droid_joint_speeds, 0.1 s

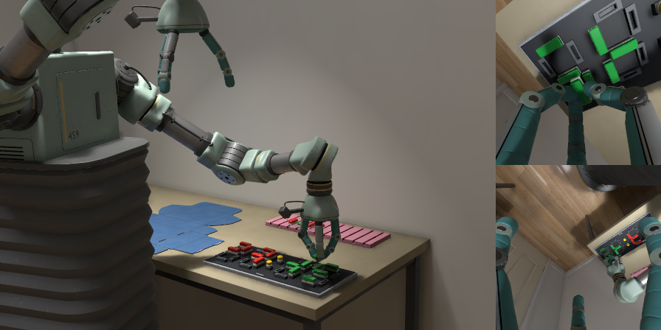R joints 119 23 -78 103 -106 133 129, 383 -66 506, 0 0 -100, 0 100 0, 142, tips 0 -82 147, 71 41 147, -71 41 147. L joints 45 26 -36 79 92 -132 56, 553 258 72, 0 0 -100, -95 33 0, 5, tips 0 15 145, 5 -6 144, -4 -7 143. Torso joints 457. Base. Camera 898 -1109 590, -35 91 -21, 94 35 -3

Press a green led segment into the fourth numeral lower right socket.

[0.01, 0.00, 0.00, 0.00, 0.00, 0.00, 0.00, 0.00, 0.000, 0.000, 0.000, 0.000, 0.000, 0.000, 0.000, 0.000, 0.000, 0.08, -0.22, -0.04, -0.27, -0.23, 0.16, -0.12, 0.69, 0.000, 0.000, 0.000, 0.000, 0.000, 0.000, 0.000, 0.000, 0.000, -0.002, 0.000, 0.000, 0.00]
